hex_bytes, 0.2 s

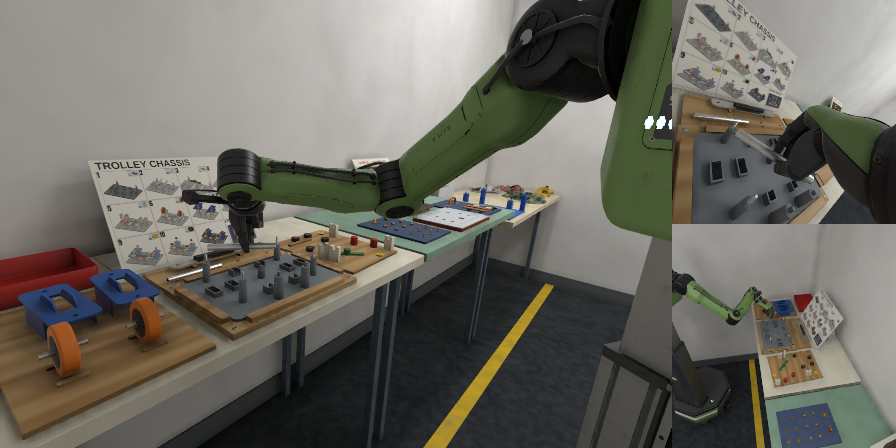R -174 246 728, 2 96 27, -14 -27 95, 9, tips 14 33 125, 24 57 125, 6 57 125, -10 43 56. Base. Camera 383, 2 26 97, 100 -6 0

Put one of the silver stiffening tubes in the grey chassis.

7059B08C775E7E1A0DFFF800800800800800800800800800800800800800800800
